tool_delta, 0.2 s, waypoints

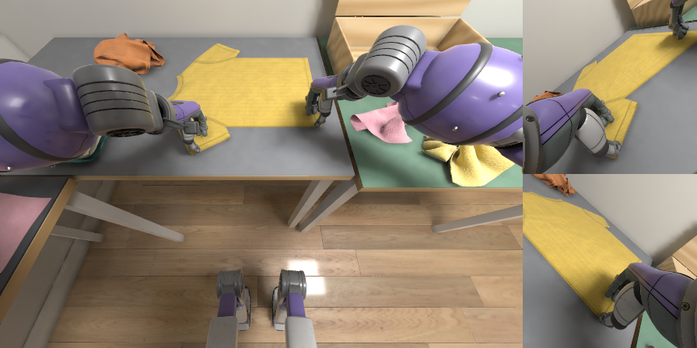R 145 346 363, 0 100 1, -27 -1 96, 29, tips 15 24 125, 21 69 125, 4 68 125, -12 70 122. L -156 346 283, 0 100 0, -8 0 -100, 36, tips 14 -21 124, 21 -71 125, 4 -72 125, -12 -73 122. Base. Head 0 62. Camera 362, 0 88 47, 100 0 0

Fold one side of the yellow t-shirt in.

R500501502501500500491t500506500i500495500m500495500r500495500 L500498502500500500492t501495500i500504500m500504500r500505500 B500500500
